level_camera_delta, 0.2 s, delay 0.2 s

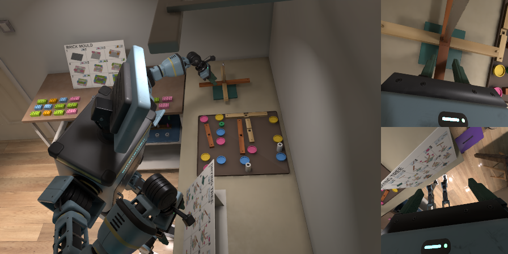R -164 871 367, 0 100 0, -40 0 -92, 110. L 4 1173 1386, 53 85 -1, -2 0 -100, 40. Base. Camera 1274, -9 75 66, 99 12 0

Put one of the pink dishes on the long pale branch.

R500500500 L499477436500527502500
